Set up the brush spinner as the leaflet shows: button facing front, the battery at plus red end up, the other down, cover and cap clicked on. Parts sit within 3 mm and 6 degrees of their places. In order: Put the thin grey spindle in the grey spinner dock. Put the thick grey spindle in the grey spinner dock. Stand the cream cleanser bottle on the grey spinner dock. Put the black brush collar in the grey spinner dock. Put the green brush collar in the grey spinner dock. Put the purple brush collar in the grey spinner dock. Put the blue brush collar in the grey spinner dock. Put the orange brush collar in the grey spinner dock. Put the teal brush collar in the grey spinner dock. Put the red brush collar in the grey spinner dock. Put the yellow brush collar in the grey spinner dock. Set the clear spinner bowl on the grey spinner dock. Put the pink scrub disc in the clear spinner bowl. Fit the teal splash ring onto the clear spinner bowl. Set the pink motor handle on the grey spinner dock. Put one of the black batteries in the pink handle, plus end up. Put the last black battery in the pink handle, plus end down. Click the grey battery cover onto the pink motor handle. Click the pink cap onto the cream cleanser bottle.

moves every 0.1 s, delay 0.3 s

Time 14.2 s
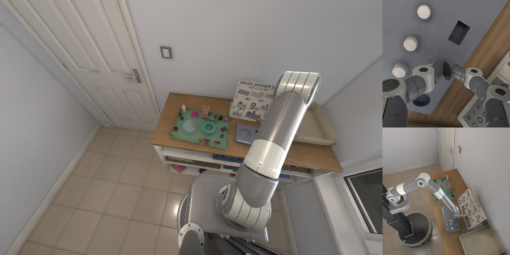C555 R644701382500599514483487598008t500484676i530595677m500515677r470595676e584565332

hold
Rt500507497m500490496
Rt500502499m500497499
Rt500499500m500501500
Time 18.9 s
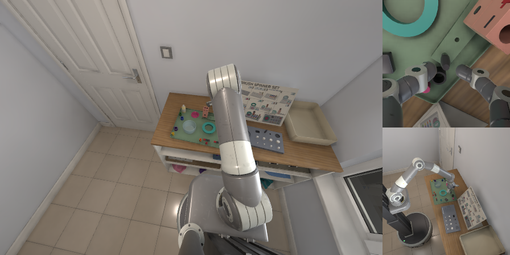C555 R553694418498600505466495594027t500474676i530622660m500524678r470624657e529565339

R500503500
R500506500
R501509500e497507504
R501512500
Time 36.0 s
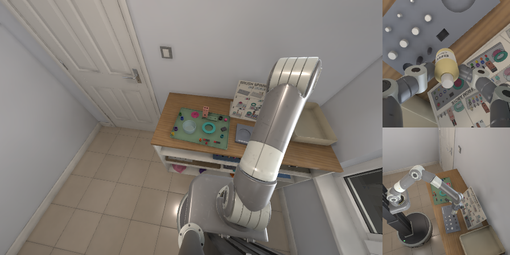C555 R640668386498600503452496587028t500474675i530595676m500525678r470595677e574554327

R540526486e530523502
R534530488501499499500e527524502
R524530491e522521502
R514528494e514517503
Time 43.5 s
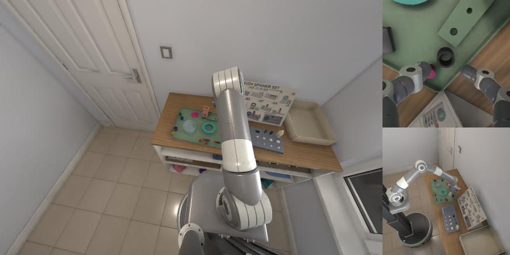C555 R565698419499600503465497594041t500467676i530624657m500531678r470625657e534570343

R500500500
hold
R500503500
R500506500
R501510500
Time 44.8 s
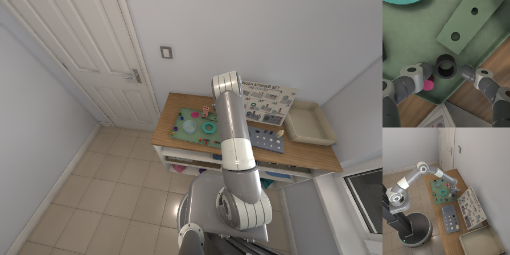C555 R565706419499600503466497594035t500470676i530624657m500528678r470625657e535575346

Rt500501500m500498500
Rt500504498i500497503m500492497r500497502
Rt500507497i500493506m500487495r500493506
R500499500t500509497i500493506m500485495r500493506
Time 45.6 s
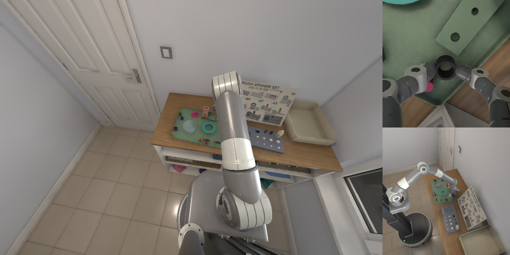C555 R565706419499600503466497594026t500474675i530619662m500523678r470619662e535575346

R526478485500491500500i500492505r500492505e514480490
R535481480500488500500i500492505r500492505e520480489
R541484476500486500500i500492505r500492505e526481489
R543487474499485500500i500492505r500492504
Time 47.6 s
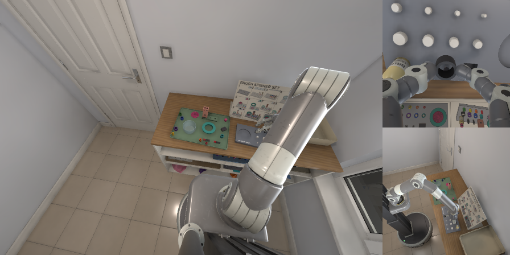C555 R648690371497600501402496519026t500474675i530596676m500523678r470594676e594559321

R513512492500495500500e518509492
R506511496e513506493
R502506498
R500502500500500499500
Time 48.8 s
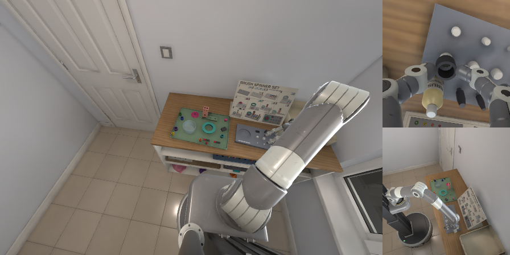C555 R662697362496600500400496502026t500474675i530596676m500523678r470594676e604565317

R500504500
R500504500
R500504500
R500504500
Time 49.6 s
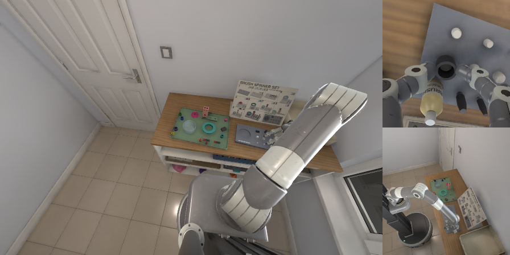C555 R662701362496600500400496502026t500474675i530596676m500523678r470594676e605567318

hold
Rt500506498i500499500m500489496
Rt500502499i500499500m500496499
Rt500499500i500501500m500501500
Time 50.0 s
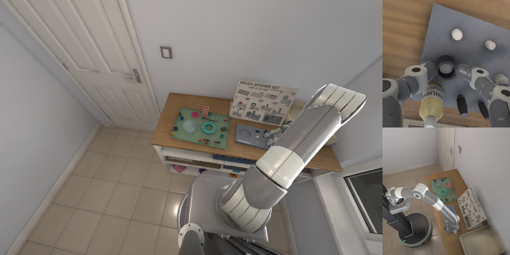C555 R662702362496600500400496502028t500473675i530596676m500525678r470594676e605568318

Rt500498500i500501500m500502500
Rt500497500m500503500
Rt500496500m500504500
Ri500501499m500504500r500502499
Ri500513493r500513494
Ri500517490r500520489
Rt500499500i500516490
Ri500514490r500516489
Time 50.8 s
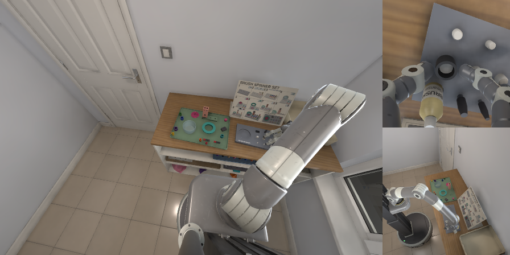C555 R662702362496600500400496502037t500469676i530598675m500529678r470597675e605568318

Ri500513490r500512491
Ri500510492r500510493
R500499500i500506495r500506495
R500494500i500503497
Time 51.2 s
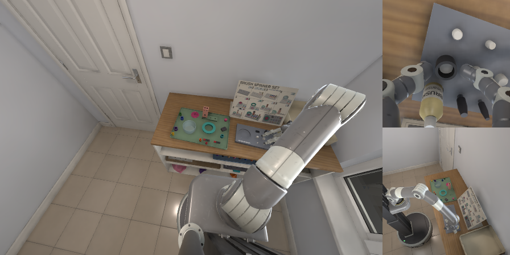C555 R662702362496600500400496502038t500468676i530618662m500530678r470619662e605568318

R499488500500499500500
R494484502500498500500
R487482505500498500500t500503500m500497500
R476482509499496500500t500502500i500499501m500495499r500499501
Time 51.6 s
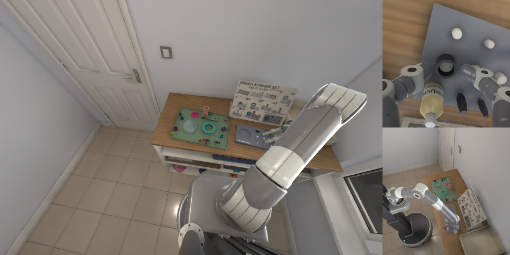C555 R662699362496600500400496501038t500468676i530624658m500530678r470624657e605566317

R467483512499493501500t500502500i500501500m500497500r500501500
R459483515500492501500t500503500i500499501m500495499r500499501
R455483517500491500500t500499500i500501500m500501500r500500499
R453485518500490500500t500500501
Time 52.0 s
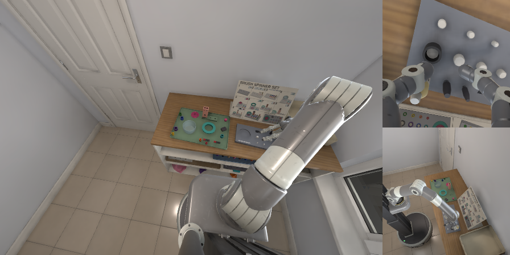C555 R652692366496600500400496495033t500470675i530624657m500526678r470624657e598559317

R452486518499490500500m500502501r500504497e473485504
R452487518499491501500e472487504
R451488518500491501500t500501500i500501499r500505496
R452489518500490500500r500501499
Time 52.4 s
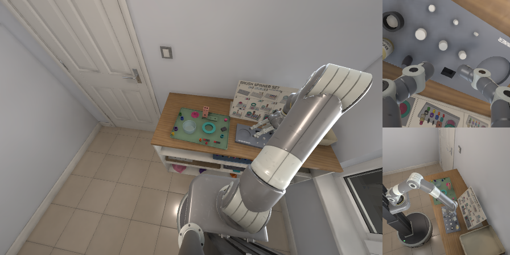C555 R632685374496600499402496480033t500470676i530624658m500527678r470621661e586550317

R452489518500490500500
R451490519500491501500
R452490518499491501500r500502498
R451491518499490500500
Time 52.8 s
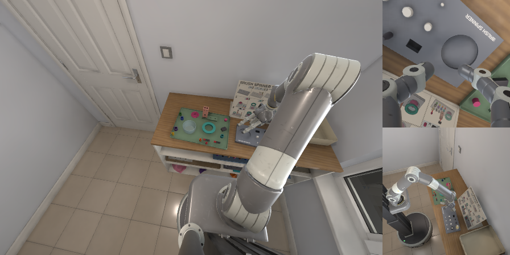C555 R610679382496600499406496465033t500471676i530623658m500527678r470623658e576545317

R451492519500490500500
R451493519500490501500
R451493519500490501500e479499506
R452494518500490500500
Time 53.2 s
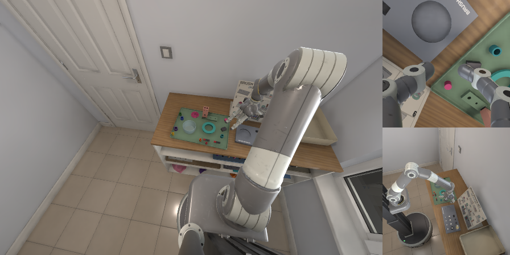C555 R588675390497600498412496452033t500471676i530623658m500527678r470622659e567543319

R450494518500490500500
R451495519500490500500
R451496519500490500500
R451497519500491501500
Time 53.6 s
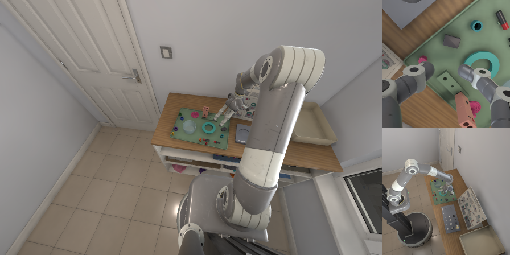C555 R566672398497600497421496439033t500471676i530623658m500527678r470622659e558544322

R450498518500490501500
R451499518501490500500
R451500519501490500500
R451502518500490500500e477515514
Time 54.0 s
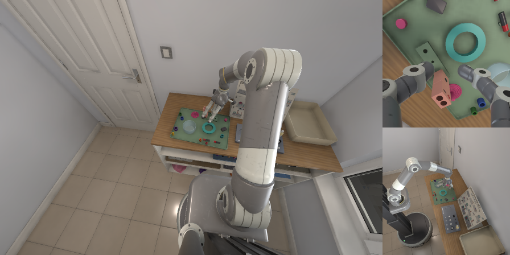C555 R544671406497600496431495427033t500471676i530623658m500527678r470622659e550547327

R451503519500490500500
R450504519501490500500
R451507518501490501500
R451510518500491501500
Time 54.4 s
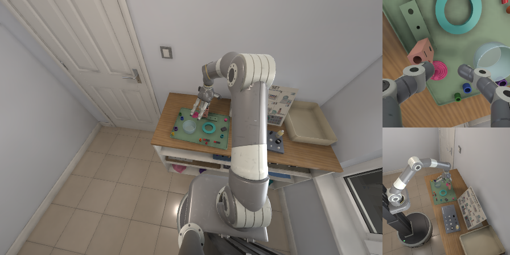C555 R521672414498600496444495418033t500471676i530623658m500527678r470622659e540554333

R453513518501491500500
R454517517501491500500
R456521516501491500500
R461528515501492501500
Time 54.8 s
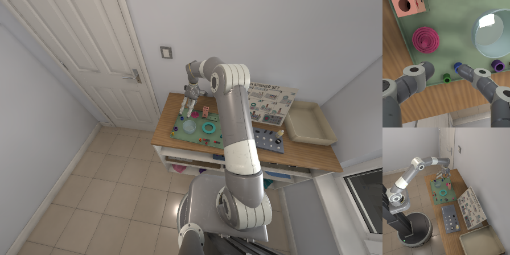C555 R500676422498600496456495410033t500471676i530623658m500527678r470622659e530566340

R468533513501494501500
R480533508501496500500
R489529504501497500500
R495521502
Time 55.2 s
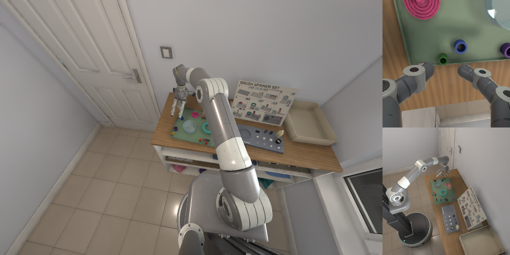C555 R481690429499600495468495405033t500471676i530623658m500527678r470622659e520585347

R499514502
R500507501
R501502500
hold
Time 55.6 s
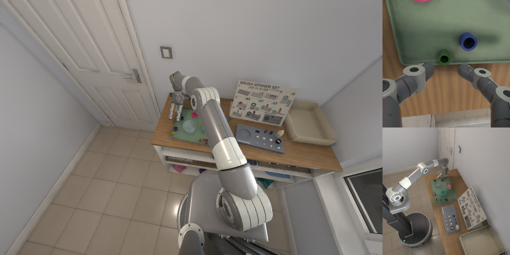C555 R479698430499600496470495405033t500471676i530623658m500527678r470622659e517594349

hold
R500503500
R500506500
R500510499
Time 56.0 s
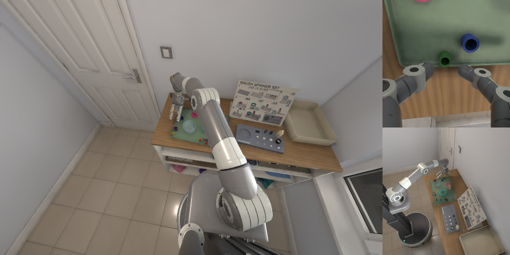C555 R479699430499600496470496405033t500471676i530623658m500527678r470622659e517594349

R500512499
R500512499
R500509500t500505500m500495500r500502498
R500506500t500506500m500494500
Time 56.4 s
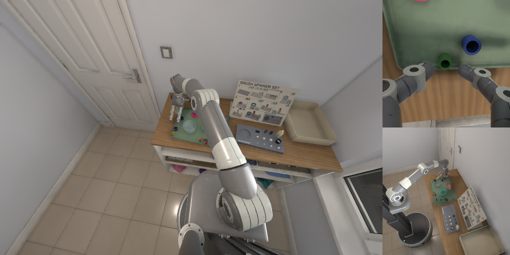C555 R479703430499600496470496405033t500471676i530623658m500527678r470622659e517596349

R500504500
R500502500t500506500m500494500
R500501500t500506500m500494500
Rt500506500m500494500
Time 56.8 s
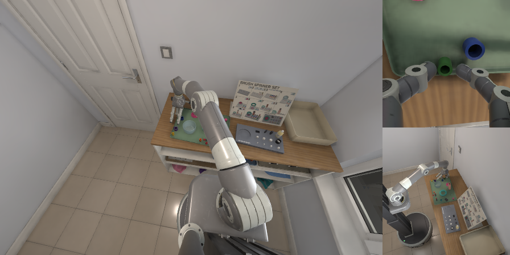C555 R479706430499600496470496405023t500476676i530623658m500522678r470622660e517598350

Rt500503499i500501499m500495498
Rt500505497i500498501m500490495r500500499
Rt500509496i500494505m500484493r500496504
R501499500i500491507r500492506
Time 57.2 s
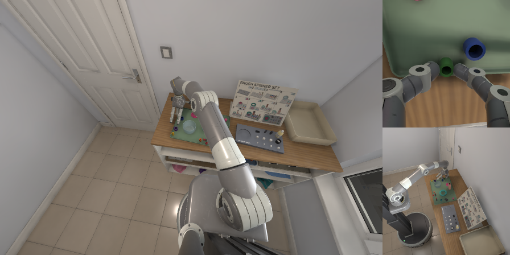C555 R479706430499600496470496405018t500479677i530623658m500520679r470621660e517598350

R501494500t500510497i500493506r500493506
R501487500i500495504r500492506
R503479499500501500500i500497502r500492505
R507471497500502500500
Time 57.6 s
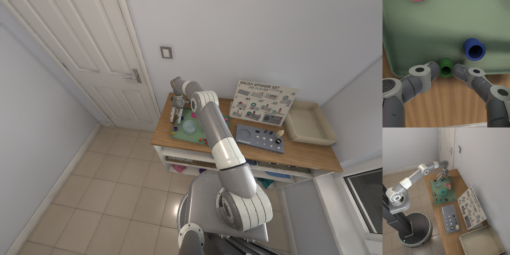C555 R479705430499600496470496405016t500479676i530612668m500518678r470614666e517597350

R515466493500504500500
R524464488499506500500i500498501r500495503
R533467485499509500500i500497502r500493504e519456486
R540472482499511500500e520457484
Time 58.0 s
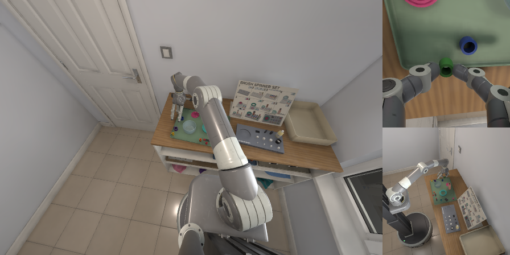C555 R484691428498600497465496406016t500479676i530609670m500518678r470606671e520586347

R544478481499511500500i500497502
R545482480499512500500t500510496i500499501r500498501
R546486479499512500500
R547489479499512500500
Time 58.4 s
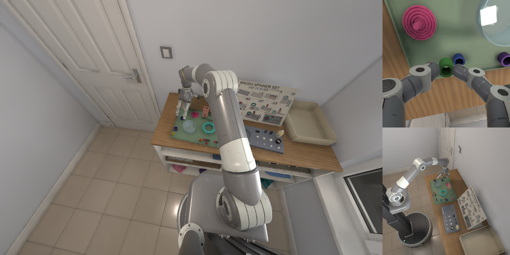C555 R499681421498600497453496412016t500479676i530606671m500518678r470599675e530566340

R547491479499513500500i500502499r500499500
R548493479499513500500
R548495479499512499500
R547497479499512499500r500497501e514484485
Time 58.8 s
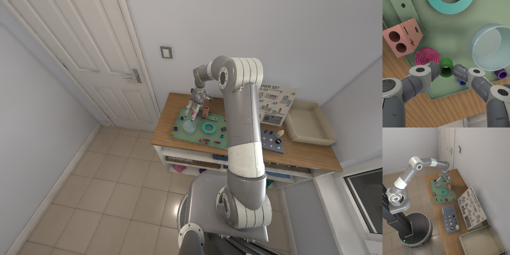C555 R520676412497600497436496423016t500479676i530606671m500519678r470598675e540553332

R547498479499512500500e514486485
R547499479499513500500
R548500478499513500500
R548501479500512500500
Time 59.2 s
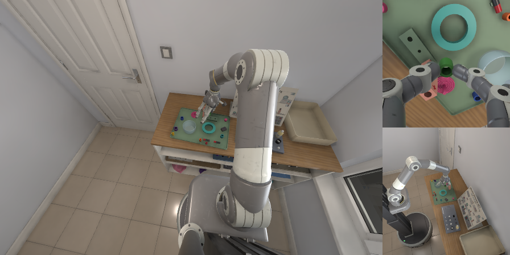C555 R544674401496600498421495439016t500479676i530607671m500519678r470595676e548546325

R548502479500512500500
R547502479499513499500
R547503479499513499500
R548504478499512500500
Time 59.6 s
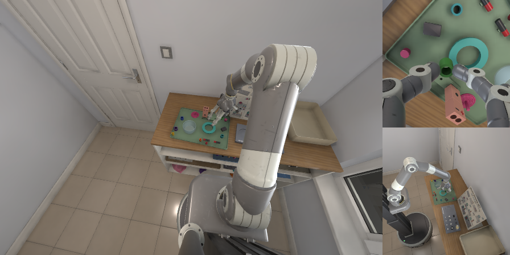C555 R563674393496600498412495453016t500480676i530606671m500519678r470595676e556541319

R548505478500512500500
R547505479500513500500e515499495
R547506479499513500500e515501496
R547507479500512499500e517503496
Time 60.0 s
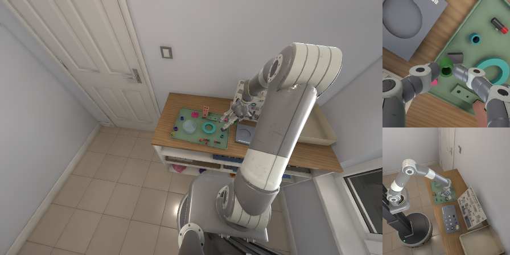C555 R584676383495600499404495471016t500480676i530606671m500519678r470595676e564540316

R548507479500512499500e518503496
R547507479500513500500e520505498
R547508479500513500500e521507498
R546509479500512500500e521508498
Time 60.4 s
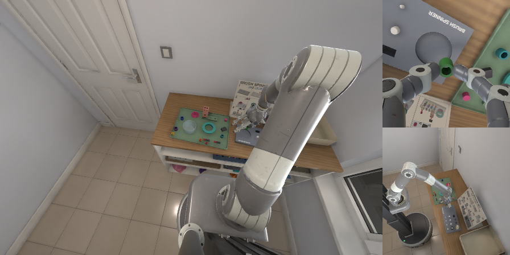C555 R605679374496600499401496491016t500480676i530606671m500519678r470595676e572541314

R546510479500512500500e522509499
R547511479500512499500e523511500
R547512478500512499500e523512499
R546512479500513500500
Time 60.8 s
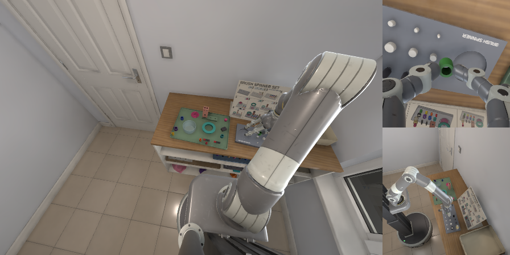C555 R626683365495600500401495510016t500480676i530606671m500519678r470595676e582545313

R544513480500512500500
R540514482500510499500
R532515485500509499500
R525514488500507499500
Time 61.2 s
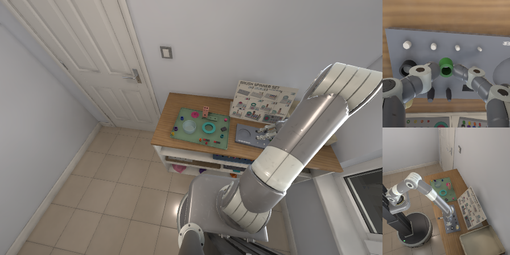C555 R647689356495600500404495529016t500480676i530606671m500519678r470595676e593551313

R515513493500504499500
R507511497
R502506499
hold
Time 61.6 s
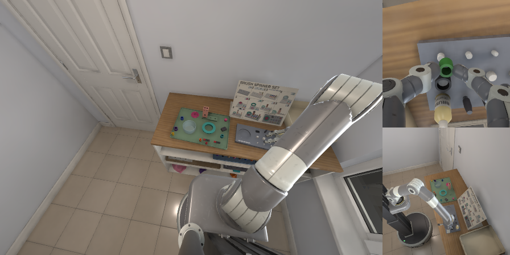C555 R658695351495600501408495539016t500480676i530606671m500519678r470595676e601558313

hold
R499500500
hold
hold
R500501500
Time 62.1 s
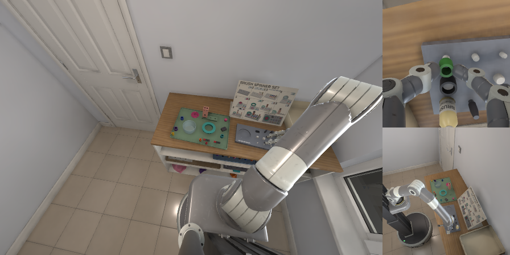C555 R659697350496600501408496539016t500480676i530606671m500519678r470595676e601558313

R500502500
R499503500
R499503500
R500503500
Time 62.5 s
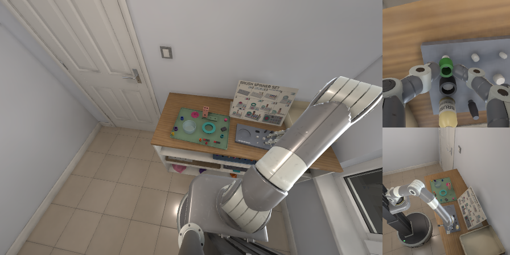C555 R659697350496600501408496539016t500480676i530606671m500519678r470595676e602559313

R500504500
R500504500
R500504500
R500504500
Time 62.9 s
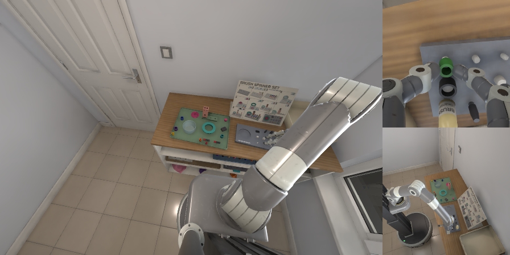C555 R659699350496600501408496539016t500480676i530606671m500519678r470595676e602560314

R500504500
R500504500
R500504500
R500503500
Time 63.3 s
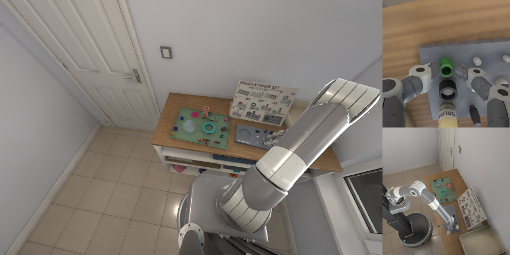C555 R659701350496600501408496539016t500480676i530606671m500519678r470595676e603561314

hold
hold
Rt500505499m500493498
Rt500499500i500501500m500499500
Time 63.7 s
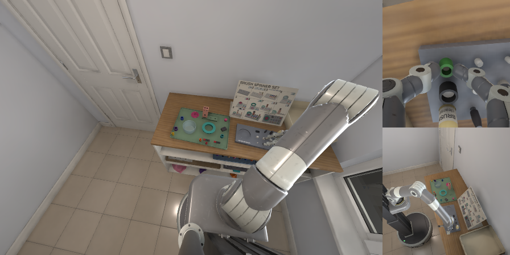C555 R659702350496600501408496539016t500480676i530606671m500519678r470595676e603561315

Rt500498500m500501500
Rt500497500m500502500
Rt500496500i500501500m500504500
Rt500495500i500505497m500505500r500508496
Ri500511492r500519490
R500500500i500511492m500502500r500520488
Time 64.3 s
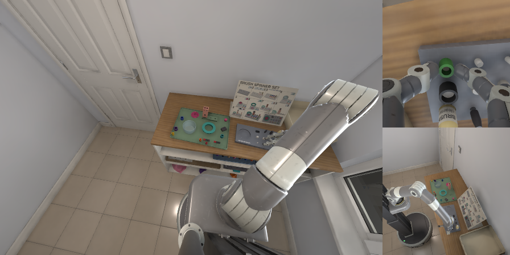C555 R659702350496600501408496539021t500477676i530607671m500521678r470595676e603561315

Ri500506495r500516489
Ri500505496
Ri500506495r500507494
Ri500507494
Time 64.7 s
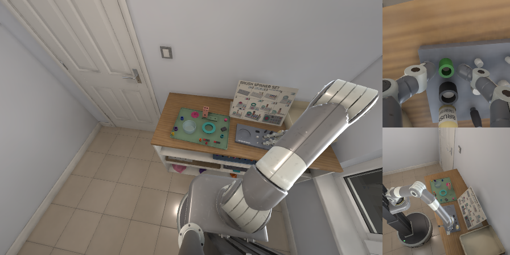C555 R659702350496600501408496539029t500473676i530616664m500525678r470613667e603562315

Ri500506495
hold
hold
R500494500
R499488500t500496500m500504500
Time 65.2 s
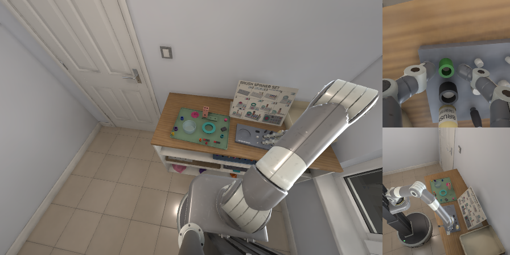C555 R659702350496600501408496539029t500473676i530624658m500525678r470614666e603562315

R493484501500501500500t500495500m500505500e490489499
R486483503500502500500e485486500
R476484506500504500500e481484501
R466486508500505500500e477482501
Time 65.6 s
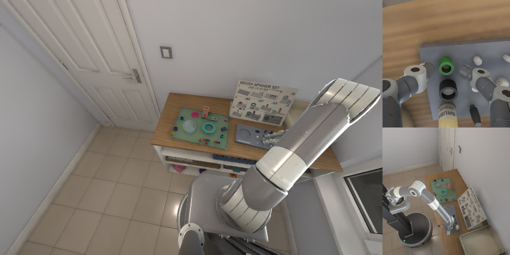C555 R658699350496600501408496539032t500471676i530624657m500526678r470614666e601558314

R458488510500506500500e472482502
R452489511500507501500e469482503
R450490512500507501500
R449492512500507500500
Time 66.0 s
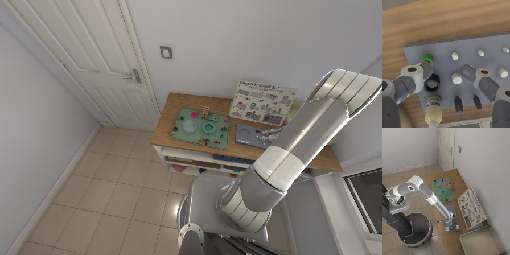C555 R646692353496600502411496545039t500468676i530624657m500530678r470614666e590550314

R449493511499507500500
R449493512499508501500
R449494512500508501500
R450494512500507500500
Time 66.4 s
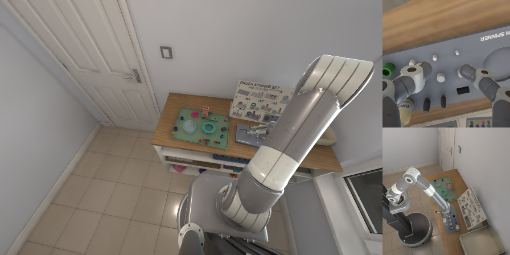C555 R621688359497600502417496556039t500468676i530625657m500530678r470614666e576543314

R449494511500507500500
R449495512500507501500e469494500
R449496512500507501500
R449497512500507501500
